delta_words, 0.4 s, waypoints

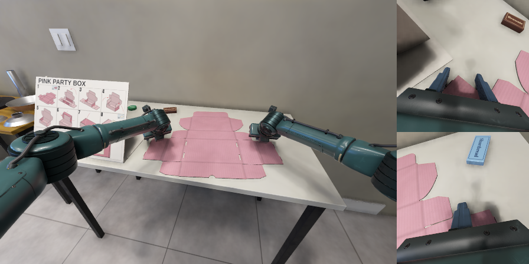R 274 416 600, 13 74 66, 98 0 -19, 0. L -199 416 609, -31 73 61, 89 0 46, 60. Base. Camera 1212, 0 54 84, 100 0 0

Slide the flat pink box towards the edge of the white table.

R down 2 near 8 tipaway 0 open 1 L right 6 down 2 near 8 tipaway 0 B500500499
